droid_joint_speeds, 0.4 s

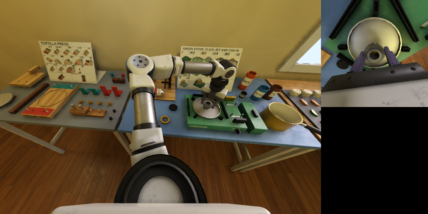R joints -17 107 96 101 74 81 -46, 668 -279 94, 0 -1 -100, -57 -82 1, 55. Torso joints 640. Base. Head 0 50. Camera 247 0 567, 64 0 -77, 0 -100 0

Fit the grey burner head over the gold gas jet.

[0.01, -0.04, 0.05, 0.02, 0.05, -0.05, -0.02, 0.59, 0.000, 0.000, 0.000, 0.000, 0.00, 0.00]
